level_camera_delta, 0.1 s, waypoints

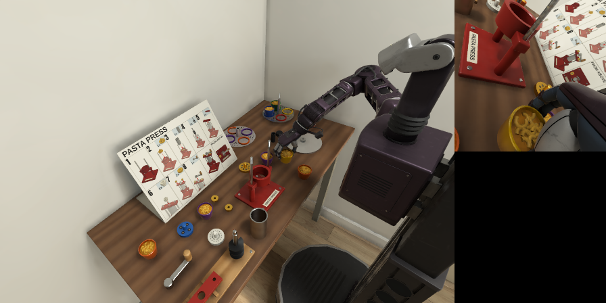R 194 668 731, 0 100 0, -98 0 -18, 44, tips 13 11 105, 20 68 105, 5 67 105, -8 33 49, -18 33 44. Base. Camera 739, -5 65 76, 100 8 0

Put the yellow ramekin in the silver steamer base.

R520473583500537500486t501518497i499491499m500491498r500500500l500501499 B500500500
